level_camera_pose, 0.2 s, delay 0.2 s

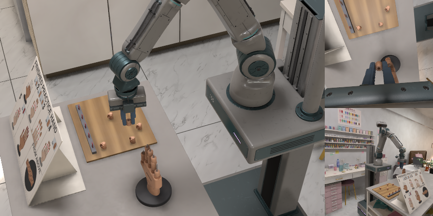R -123 1235 1169, -1 100 -1, 98 1 18, 16. Base. Camera 1470, -1 71 70, 100 1 0
R469809542499600499598501518016 B500500500

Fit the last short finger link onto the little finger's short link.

R485806518500600499592501538009
